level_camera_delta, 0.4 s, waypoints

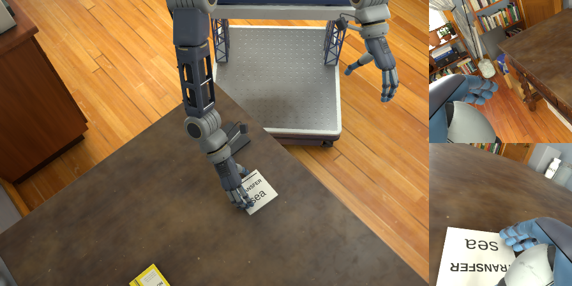R 4 1115 461, 48 87 -7, 5 -10 -99, 81, tips 12 -7 103, 18 88 104, 3 89 105, -11 89 102. L 296 908 631, -31 88 -35, -64 7 76, 81, tips 13 16 100, 18 -95 101, 3 -96 102, -11 -96 99. Camera 1911, -7 88 47, 100 8 0

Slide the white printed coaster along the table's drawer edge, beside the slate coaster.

R555504503499494499500t499503501m500500500r500500500 L500500500t500501500i500499500m500500499
